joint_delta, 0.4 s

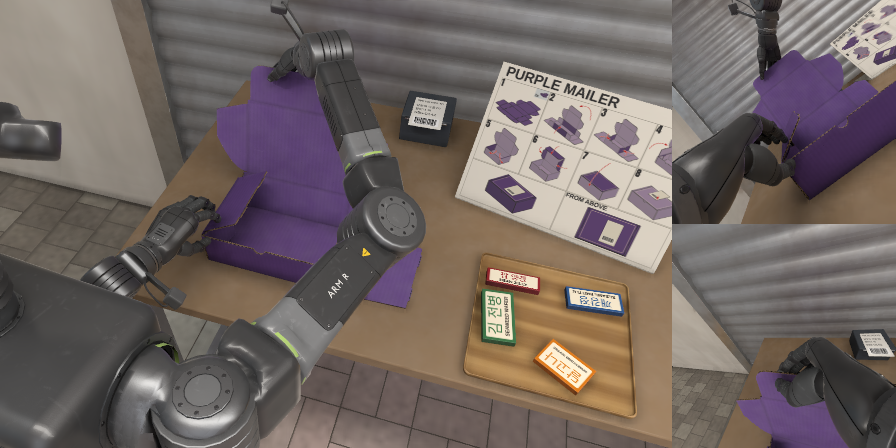R joints 90 17 -61 62 75 -58 59, 686 11 1066, -2 72 -69, 100 -4 -7, 0, tips 16 43 122, 21 54 125, 4 54 124, -12 53 122, -28 59 109. L joints 1 8 -38 134 -36 -57 32, 428 46 870, 65 -9 -75, -75 10 -66, 34, tips 17 -35 123, 20 -80 127, 4 -87 125, -12 -94 122, -27 -94 107. Torso joints 238. Base. Camera -135 -420 1651, 64 23 -74, 35 -94 1

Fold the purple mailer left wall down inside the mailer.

R465584489706394545623501t503529485i498475486m501493497r500496498l500500500 L538546492503550492517482t499502499i502511498m501512499r500510500l500507503 B500500500
